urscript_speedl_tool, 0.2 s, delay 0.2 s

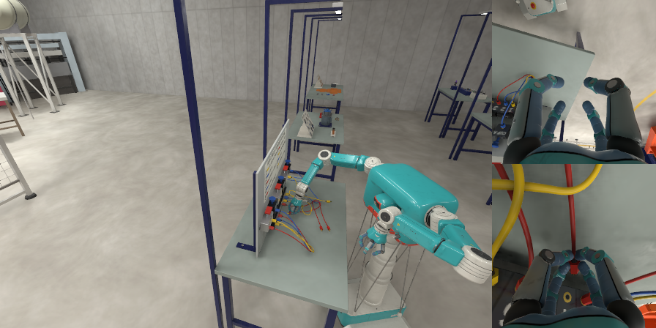R 323 1180 1393, -24 97 -6, -48 -17 -86, 13, tips 0 -9 122, 10 0 122, 0 17 122, -17 0 123. L 556 911 802, -20 98 2, 65 15 -75, 44, tips 0 28 123, 29 0 123, 0 -29 123, -29 0 123. Base. Camera 1230, -1 48 88, 100 2 0

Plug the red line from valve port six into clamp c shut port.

speedl(in_tool([0.006, -0.007, -0.115, 0.02, -0.07, 0.28]), a=5) # right
rq_move(254) # right
set_thumb([0.000, 0.000, 0.000]) # right
set_index([0.000, 0.000, 0.000]) # right
set_middle([0.000, 0.000, 0.000]) # right
set_ring([0.000, 0.000, 0.000]) # right
speedl(in_tool([0.000, 0.000, 0.000, 0.00, 0.00, 0.00]), a=5) # left
rq_move(166) # left
set_thumb([0.000, 0.000, 0.000]) # left
set_index([0.000, 0.000, 0.000]) # left
set_middle([0.000, 0.000, 0.000]) # left
set_ring([0.000, 0.000, 0.000]) # left
set_base([0.000, 0.000, 0.00])
